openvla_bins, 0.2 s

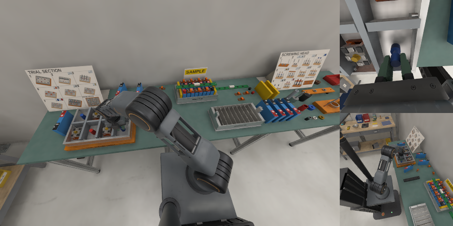R -303 85 696, -1 56 83, 97 -20 14, 21. Base. Head -5 56. Camera 718, 0 -56 -83

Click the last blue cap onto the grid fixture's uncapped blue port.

128 130 132 128 128 128 0 128 128 128 128 128
